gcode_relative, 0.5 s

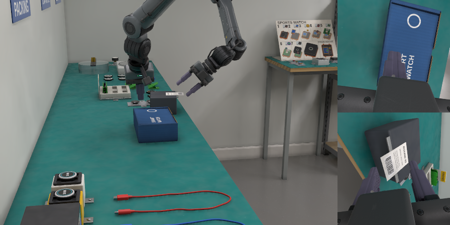R 280 -253 99, 77 -4 -64, 64 -4 77, 52. L 470 63 151, -3 -47 -88, -100 -6 7, 0. Base. Camera 496 1607 521, -8 -96 -27, -100 8 -1

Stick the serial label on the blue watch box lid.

T1 G91 G1 X12.6 Y-1.1 Z-10.2 A0.0 B0.0 C0.0 S12.5
